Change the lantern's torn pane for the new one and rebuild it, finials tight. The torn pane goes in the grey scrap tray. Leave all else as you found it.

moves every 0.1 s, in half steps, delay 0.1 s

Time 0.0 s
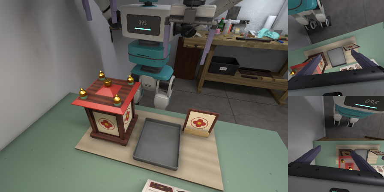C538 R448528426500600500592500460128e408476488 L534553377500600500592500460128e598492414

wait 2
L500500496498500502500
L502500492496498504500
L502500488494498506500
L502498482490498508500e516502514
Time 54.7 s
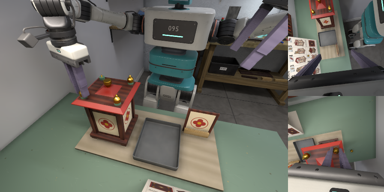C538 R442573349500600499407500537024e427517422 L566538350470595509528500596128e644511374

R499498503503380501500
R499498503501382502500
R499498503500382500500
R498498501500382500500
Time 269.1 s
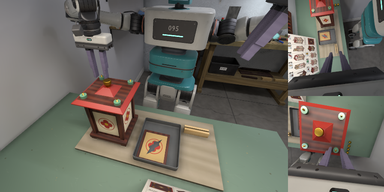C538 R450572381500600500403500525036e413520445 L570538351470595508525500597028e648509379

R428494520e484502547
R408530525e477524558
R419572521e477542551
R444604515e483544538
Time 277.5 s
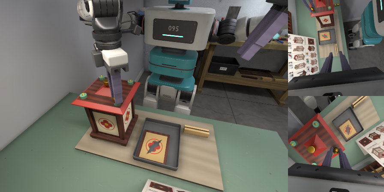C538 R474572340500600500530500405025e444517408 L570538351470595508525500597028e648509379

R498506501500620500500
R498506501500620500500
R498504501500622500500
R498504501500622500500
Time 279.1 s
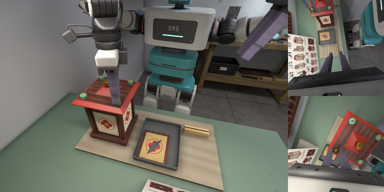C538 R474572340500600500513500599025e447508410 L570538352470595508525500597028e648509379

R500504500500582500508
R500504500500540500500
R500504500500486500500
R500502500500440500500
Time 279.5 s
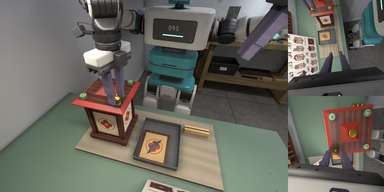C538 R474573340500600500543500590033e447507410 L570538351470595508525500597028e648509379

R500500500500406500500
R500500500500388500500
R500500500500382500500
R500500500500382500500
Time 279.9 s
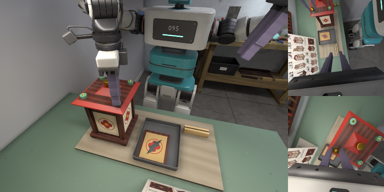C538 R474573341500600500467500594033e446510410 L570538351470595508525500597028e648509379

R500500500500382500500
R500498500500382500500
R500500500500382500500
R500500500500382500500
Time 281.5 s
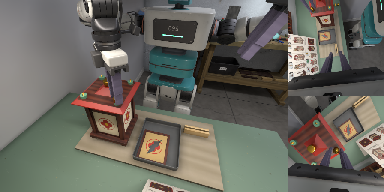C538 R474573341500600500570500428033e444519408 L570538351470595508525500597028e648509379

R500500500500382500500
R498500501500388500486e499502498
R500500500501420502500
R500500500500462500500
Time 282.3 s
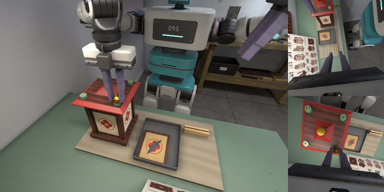C538 R474573341500600500593500463025e443520408 L570538351470595508525500597028e648509379

R500500500500618500500
R500500500500620500500e502486503
R498500501500620500500
R498500501500618500500
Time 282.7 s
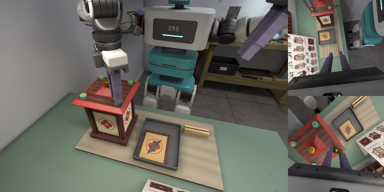C538 R474573340500600500529500404025e444517408 L570538351470595508525500597028e648509379

R498500501500618500500
R498500501500620500500
R498500501500620500500
R498500501498618501500
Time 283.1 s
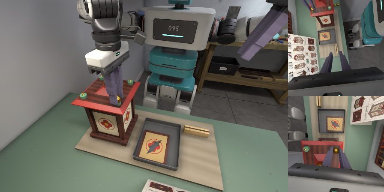C538 R474573340500600500444500417025e444516408 L570538351470595508525500597028e648509379

R498500501498618501500
R498500501500620500500
R499500503500620500500e503484505
R499500503500618500500
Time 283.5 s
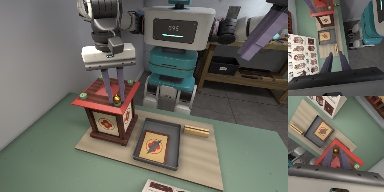C538 R474573340500600500400500493025e445514409 L570538351470595508525500597028e648510379

R499500503500618500500
R499500503500618500500
R499500503500618500500
R501500502500618500500
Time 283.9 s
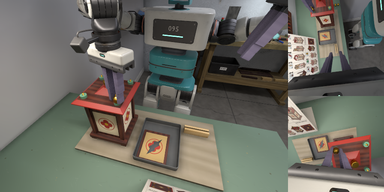C538 R474573340500600500431500573025e445512410 L570538351470595508525500597028e648510379

R501500502500620500500
R501500502500620500500
R501500502500618500500e508480505
R501500502500612500510
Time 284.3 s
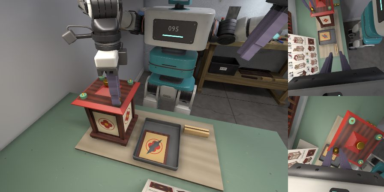C538 R474573340500600500503500600025e446510410 L570538351470595508525500597028e648510379

R500500500500580500508
R500500500500544500500
R500500500500518500500
hold
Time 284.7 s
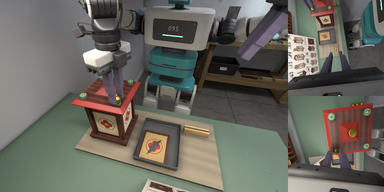C538 R474573341500600500552500585033e447507411 L570538351470595508525500597028e648509379

hold
hold
hold
R500500500500466500500
R500500500500432500500
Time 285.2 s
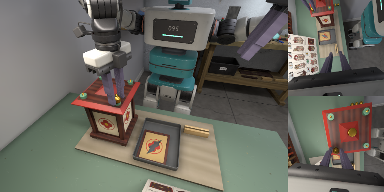C538 R474573340500600500543500590033e447507410 L570538351470595508525500597028e648509379

R500500500500406500500
R500500500500390500500
R500500500500382500500
R500500500500382500500
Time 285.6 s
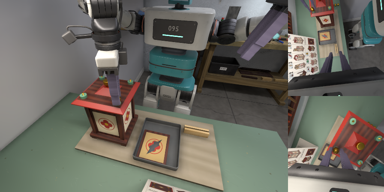C538 R474573341500600500467500594033e446510410 L570538351470595508525500597028e648509379

R500500500500382500500
R500500500500380500500
R500502500500380500500
R500500500500382500500
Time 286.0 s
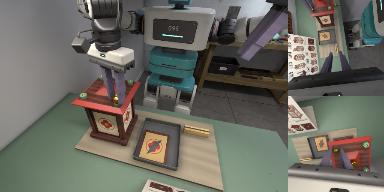C538 R474573340500600500406500533033e445513409 L570538351470595508525500597028e648509379

R500500500500382500500
R500500500500382500500e499504498
R500500500500382500500
R500500500500382500500
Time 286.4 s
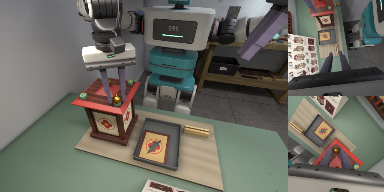C538 R474573341500600500410500457033e444515409 L570538351470595508525500597028e648509379

R500502500500380500500
R500500500500380500500
R500500500500382500500
R500500500501382502500
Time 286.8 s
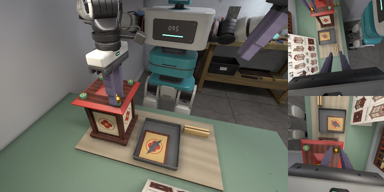C538 R474573341500600500488500401033e443517408 L570538351470595508525500597028e648509379

R500500500501382502500
R500500500500382500500
R500500500500382500500
R500500500501380502500
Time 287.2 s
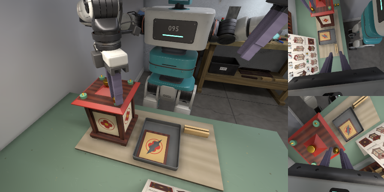C538 R474573341500600499570499428033e443519408 L570538351470595508525500597028e648509379

R502500499501380502500
R500500500500388500486e501500497
R500502500500420500500
R500500500500462500500
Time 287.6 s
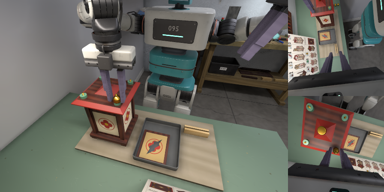C538 R474573340500600499600500498033e443520408 L570538351470595508525500597028e648509379

R500500500501516502500
R500500500500560500500
R500500500500592500500
R500500500500610500500
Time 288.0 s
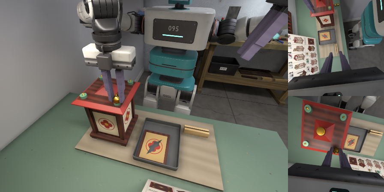C538 R474573340500600500593500463025e443520408 L570538351470595508525500597028e648509379

R500500500500618500500
R500500500500620500500
R500500500500620500500
R500500500500618500500e502488503
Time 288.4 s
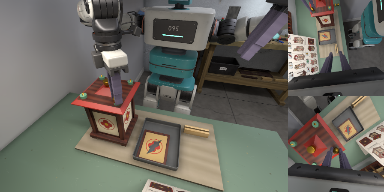C538 R474573340500600500540500408025e444519408 L570538351470595508525500597028e648509379

R498500501500618500500
R498500501500618500500
R498500501498620501500
R498500501498620501500
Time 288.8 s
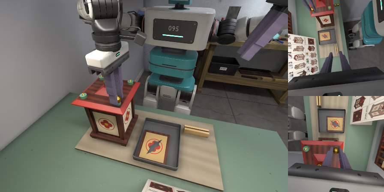C538 R474573340500600500444500417025e444516408 L570538351470595508525500597028e648509379

R498500501498618501500
R498500501498618501500e500486504
R498500501498620501500
R498500501500620500500
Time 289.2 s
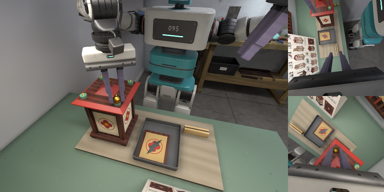C538 R474573340500600500400500492025e444514409 L570538351470595508525500597028e648509379

R498500501500618500500
R499500503500618500500
R501500502500618500500
R501500502500618500500e506482506
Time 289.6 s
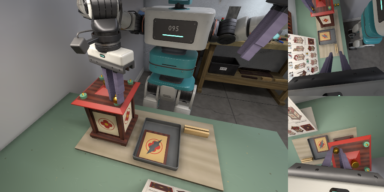C538 R474573340500600500431500573025e445512409 L570538351470595508525500597028e648509379

R500500500500620500500
R500500500500620500500
R500500500500618500500
R500500500500612500510
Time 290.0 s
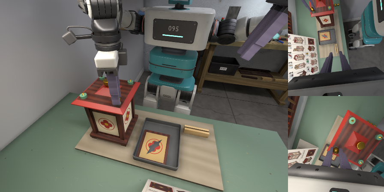C538 R474573340500600500514500599025e446509410 L570538351470595508525500597028e648509379

R500500500500580500508
R500500500500538500500
R500500500500486500500
R500500500500440500500
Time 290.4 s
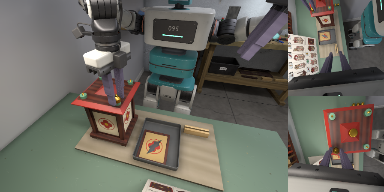C538 R474573340500600500547500588035e447508410 L570538351470595508525500597028e648509379

R500500500500406500500
R500500500500388500500
R500500500500382500500
R500500500500382500500
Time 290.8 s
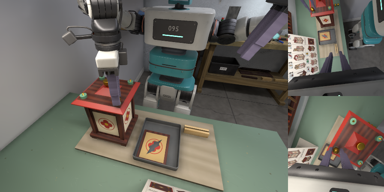C538 R474573340500600500467500594033e446511410 L570538351470595508525500597028e648509379

R500500500500382500500
R498500501500382500500
R500500500500382500500e497504499
R500500500500382500500
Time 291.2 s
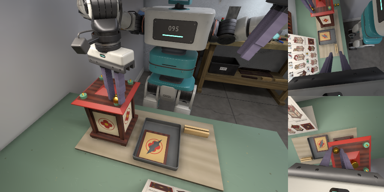C538 R474573340500600500406500534033e445513409 L570538351470595508525500597028e648509379

R500500500500380500500
R500502500500380500500
R500500500500382500500
R500500500500382500500
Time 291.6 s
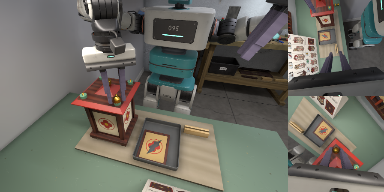C538 R474573341500600500410500457033e444515409 L570538351470595508525500597028e648509379

R500500500500382500500
R500500500500382500500
R500500500500380500500
R500500500501380502500
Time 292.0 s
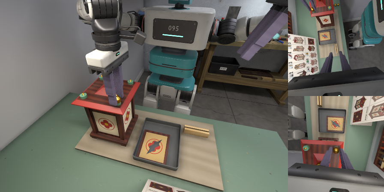C538 R474573341500600500488500401033e443518408 L570538351470595508525500597028e648509379

R500500500501382502500
R502500499500382500500
R500500500500382500500
R500500500501382502500
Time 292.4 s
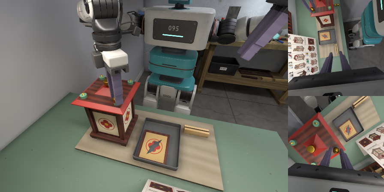C538 R474573340500600499570500428033e443520408 L570538351470595508525500597028e648509379

R500500500501380502500
R500500500502388499486e502500499
R500500500502420499500
R500500500500456500500
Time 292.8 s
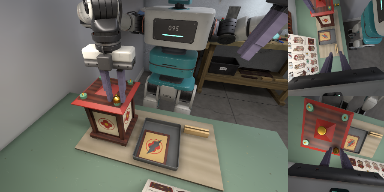C538 R474573340501600500600499498025e443520407 L570538351470595508525500597028e648509379

R500500500498482501500
hold
R500500500501500502500
hold
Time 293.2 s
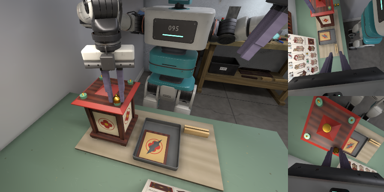C538 R474573340500600500600500506025e443520407 L570538351470595508525500597028e648509379

hold
R501500502500500500500
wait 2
R500500500500534500500
R500500500500570500500
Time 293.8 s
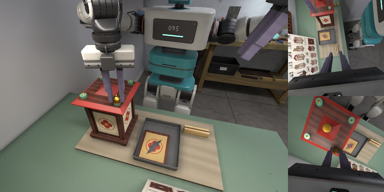C538 R474573340500600500600500503025e443520407 L570538351470595508525500597028e648509379

R500500500500594500500
R500500500500610500500
R501500502500618500500
R501500502500618500500
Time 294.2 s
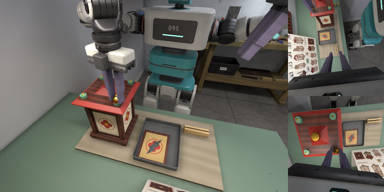C538 R474573340500600500575500434025e444519408 L570538351470595508525500597028e648509379

R500500500500618500500
R500500500500620500500e501486506
R500500500500620500500
R500500500498618501500
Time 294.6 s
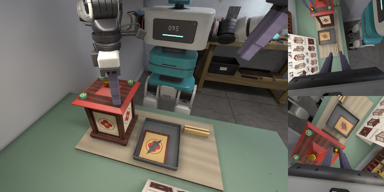C538 R474573340500600500496500400025e444517408 L570538351470595508525500597028e648509379

R501500502498618501500
R501500502500618500500
R500500500500618500500
R500500500500620500500
